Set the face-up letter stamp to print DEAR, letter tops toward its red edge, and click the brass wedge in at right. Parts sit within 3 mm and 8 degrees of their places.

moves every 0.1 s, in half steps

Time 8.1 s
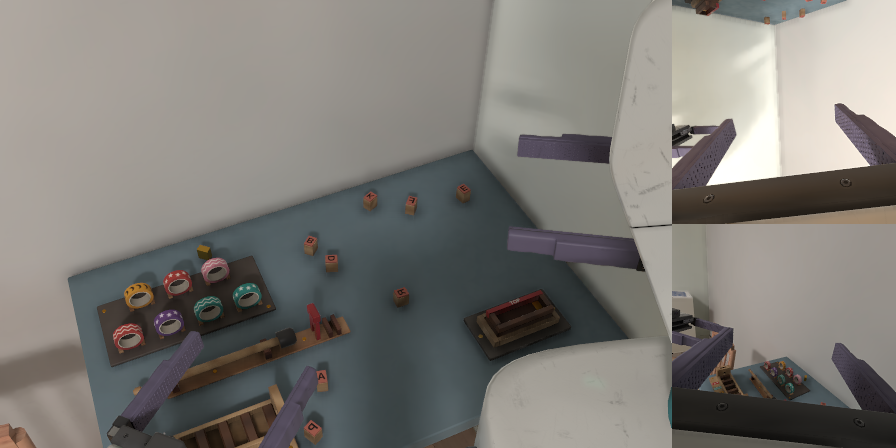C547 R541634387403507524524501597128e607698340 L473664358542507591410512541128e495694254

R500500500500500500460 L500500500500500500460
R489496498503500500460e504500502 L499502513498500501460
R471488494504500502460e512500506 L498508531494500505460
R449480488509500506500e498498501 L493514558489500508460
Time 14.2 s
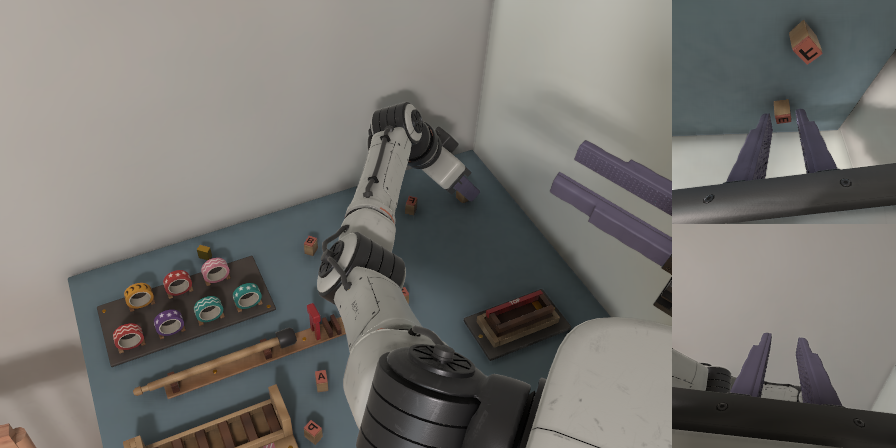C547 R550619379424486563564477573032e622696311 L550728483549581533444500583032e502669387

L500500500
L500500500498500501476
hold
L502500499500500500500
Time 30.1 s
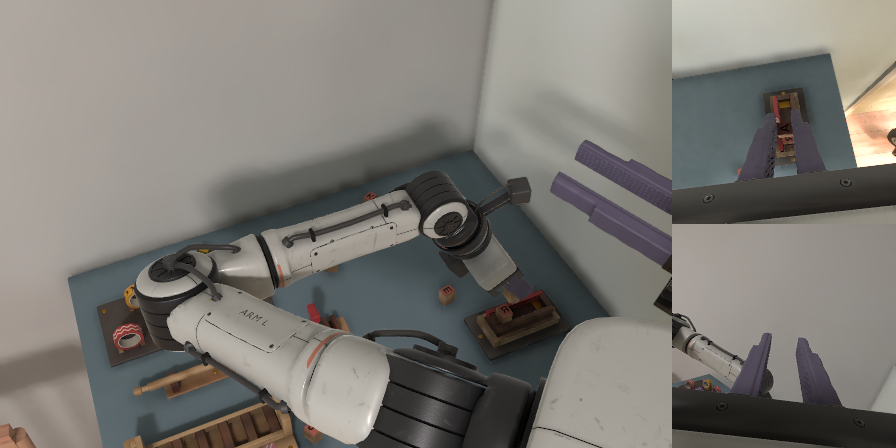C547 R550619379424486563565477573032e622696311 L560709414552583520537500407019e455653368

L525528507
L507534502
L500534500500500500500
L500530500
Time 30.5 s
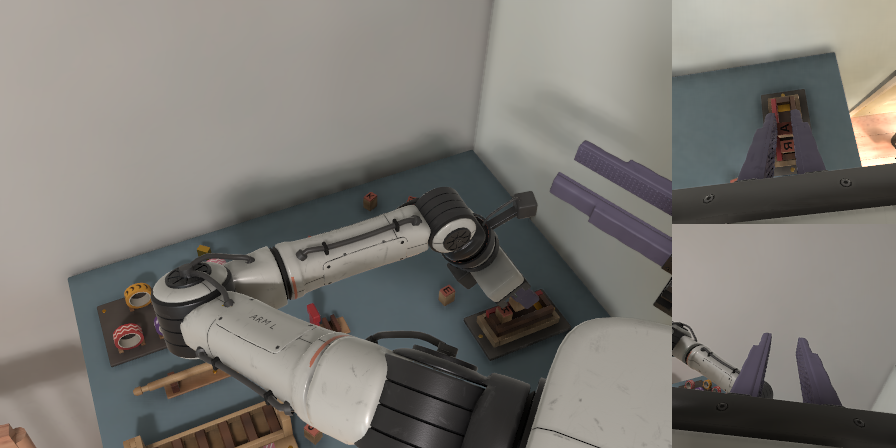C547 R550619379424486563564477573032e622696311 L562716414552583521538500407019e458658369

L500518500
hold
L499500498
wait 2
L499502498
L496504498
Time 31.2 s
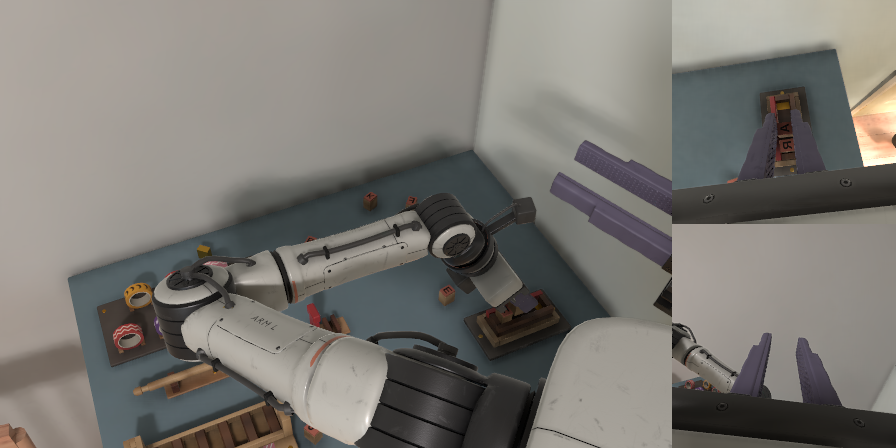C547 R550619379424486563564477573032e622696311 L561718414552583521538500407019e458659368

L496506498
L497508500
L498510501
L500508500
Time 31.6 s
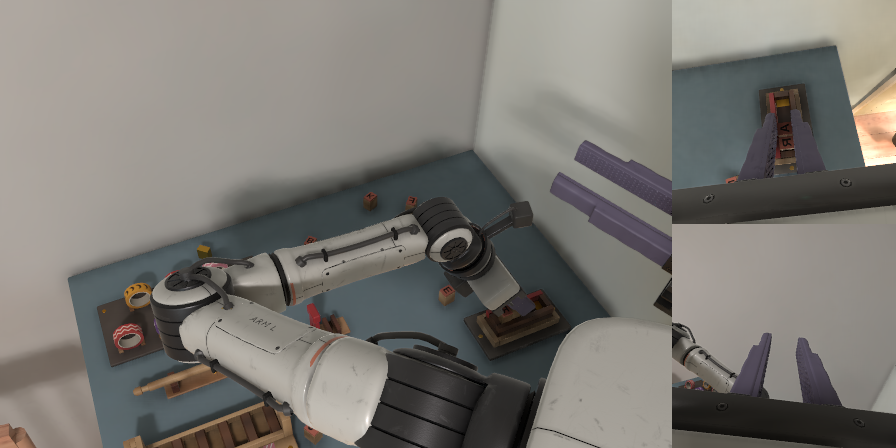C547 R550619379424486563564477573032e622696311 L561719414552583521538500407019e458659368

L499508498
L497508500
L497508500
L497506500500500500513
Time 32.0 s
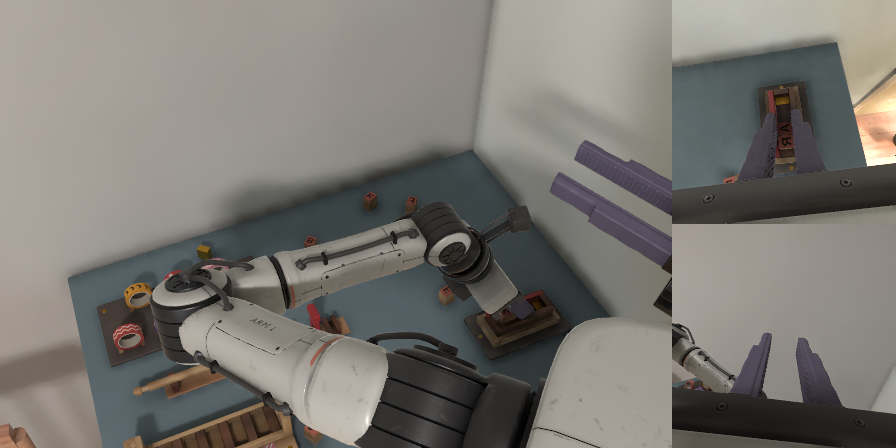C547 R550619379424486563564477573032e622696311 L560721414552583521538500407019e458659368

L499504498
hold
hold
L500500500
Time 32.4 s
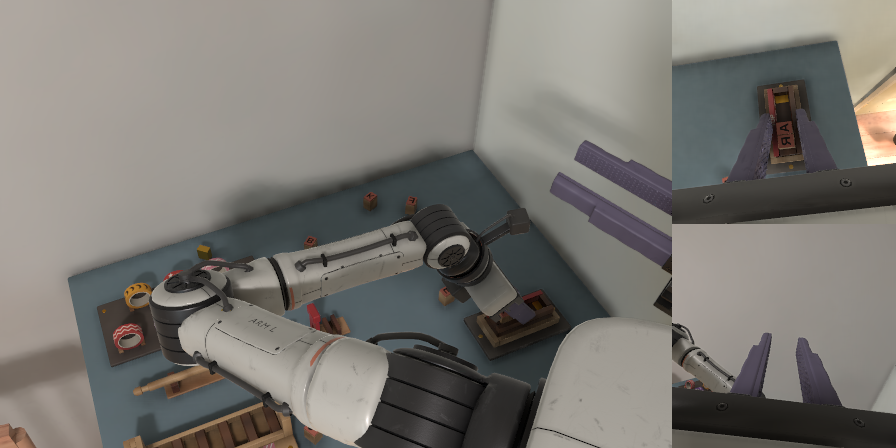C547 R550619379424486563564477573032e622696311 L560722414552583521538500407032e458659367

hold
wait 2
L498482501
L497466502498494501500
L487470509490474507500
